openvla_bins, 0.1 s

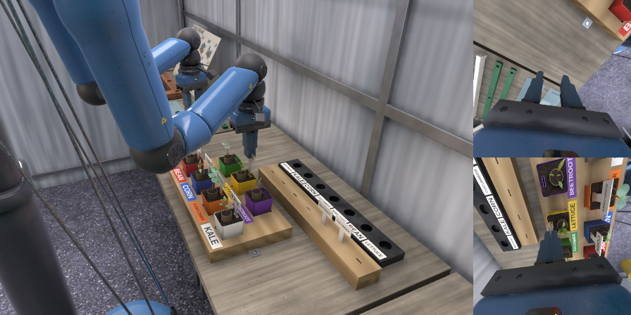R 35 -15 939, 1 87 50, -92 21 -34, 1. L -145 -167 1196, 1 87 50, -73 35 -59, 35. Base. Camera 1457, -1 -86 -50

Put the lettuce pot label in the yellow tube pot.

128 129 129 128 128 128 0 128 128 128 128 128 128 96 128 128 128
